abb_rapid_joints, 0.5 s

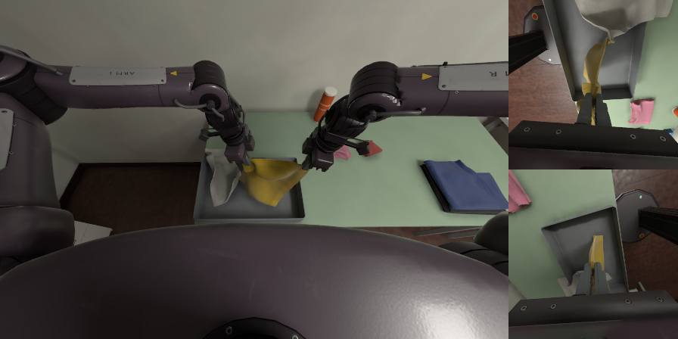R joints 120 51 -125 128 -62 9 84, 386 -167 376, 2 13 -99, -99 17 0, 4. L joints 97 30 -103 110 -66 7 70, 415 23 356, -4 -24 -97, 99 -17 0, 5. Torso joints 939. Base. Head 0 62. Camera 121 -1 851, 47 0 -88, 0 -100 0
T_ROB_R: MoveAbsJ [120.2,50.6,-125.1,127.8,-62.2,8.9,83.8], vmax, fine, tool0;
T_ROB_R: g_MoveTo 3.8;
T_ROB_L: MoveAbsJ [96.5,30.4,-102.8,109.9,-65.9,6.6,70.2], vmax, fine, tool0;
T_ROB_L: g_MoveTo 4.6;
Set_torso [939.1];
Set_base [0.0,0.0,0.0];
Set_head [0.0,62.0];

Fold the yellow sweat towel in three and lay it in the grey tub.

T_ROB_R: MoveAbsJ [121.8,44.6,-120.7,126.8,-65.3,13.2,89.6], vmax, fine, tool0;
T_ROB_R: g_MoveTo 6.1;
T_ROB_L: MoveAbsJ [92.1,37.5,-102.6,111.2,-58.8,7.2,63.9], vmax, fine, tool0;
T_ROB_L: g_MoveTo 0.0;
Set_base [0.1,0.0,0.0];
